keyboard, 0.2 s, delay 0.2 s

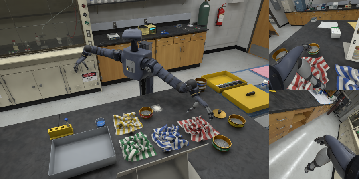R -566 717 1582, 0 100 0, -86 0 -51, 96, tips 15 -12 123, 21 106 124, 4 106 125, -13 107 122, -28 104 102. L 374 764 865, -29 86 -43, -81 3 59, 96, tips 15 26 115, 21 -120 116, 4 -121 117, -13 -121 113, -28 -116 93. Base. Camera 899, -3 52 85, 100 5 0

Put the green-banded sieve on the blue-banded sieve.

L> d25 f10 s25 k1 q5 j1
